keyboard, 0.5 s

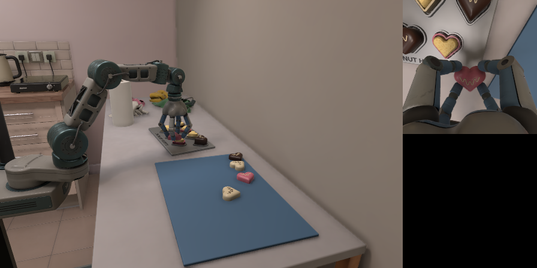R -112 426 1121, 0 100 0, -16 0 -99, 51, tips 0 -34 157, 35 0 157, 0 36 157, -35 0 158. Base. Camera 517, 0 35 94, 100 -1 0

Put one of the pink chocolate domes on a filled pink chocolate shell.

> a6 f18 w47 e8 x15
